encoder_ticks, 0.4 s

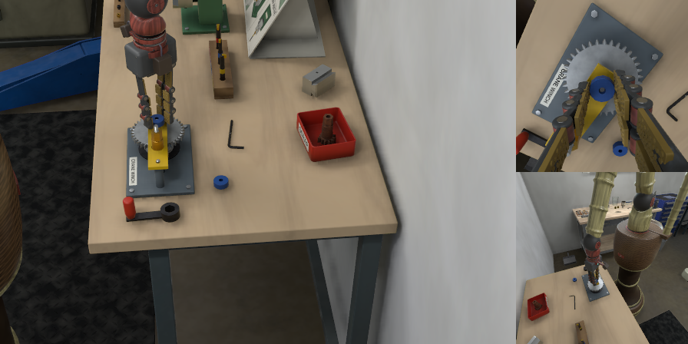R joints -7 21 39 99 0 21 81, 514 56 99, 0 0 -100, 97 26 0, 29. Torso joints 409. Camera 69 -1293 1181, 34 67 -66, 90 -44 1
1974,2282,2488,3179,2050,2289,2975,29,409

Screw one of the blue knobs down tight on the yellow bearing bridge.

1971,2280,2491,3176,2045,2293,3584,19,410
